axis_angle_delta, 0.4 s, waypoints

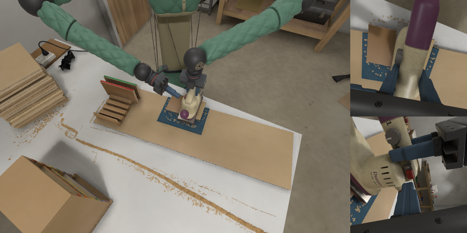R 796 -45 972, 60 77 -22, 14 17 98, 0. L 773 30 960, 1 1 -100, 43 90 1, 34. Base. Camera 1306 -76 1669, -49 1 -87, 8 100 -3

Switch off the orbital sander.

right position: -0.4 -1.0 0.0
left position: -0.6 -0.9 -0.6; rotation: -0.44 0.89 -0.11 0.7; gripper: 2.4
base: 0.0 0.0 0.0
